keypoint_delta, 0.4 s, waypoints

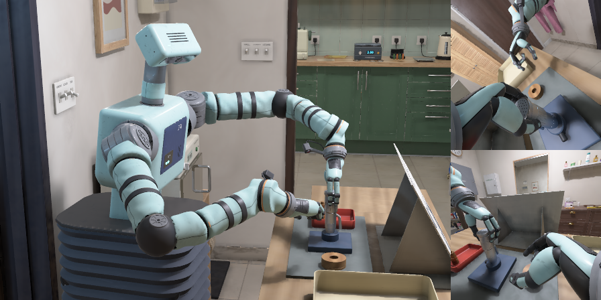R 213 586 1611, 17 64 75, 98 -5 -18, 25, tips 13 13 104, 12 65 105, 5 37 62. L 291 584 1745, 1 100 1, 3 -1 100, 28, tips 15 -19 104, 19 -60 105, 3 -59 106. Camera 729, 0 24 97, 100 1 0

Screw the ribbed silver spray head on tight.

R501500501495501500504500498t500501500i500501500m500500499 L501500502514501479482499516t498484496i499512497m501507498
